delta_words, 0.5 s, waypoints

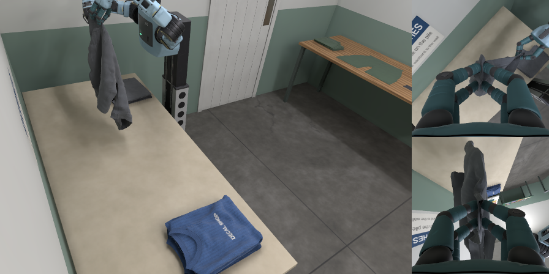R -475 697 1501, 43 61 -67, 90 -23 37, 0, tips 18 -9 128, 19 7 127, -19 8 128, -19 -8 128. L -436 478 1324, -47 88 2, 23 10 97, 0, tips 19 9 128, 19 -6 127, -19 -8 128, -19 7 128. Base. Camera 1148, 7 64 77, 99 -12 0

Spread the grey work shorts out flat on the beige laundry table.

R right 17 up 25 away 48 tipaway 16 cw 8 tipleft 2t500524484i500465472m500463470r500537470 L left 26 down 24 away 5 tipnear 4 cw 8 tipright 8t500475484i500533474m500535472r500464471 B500500500
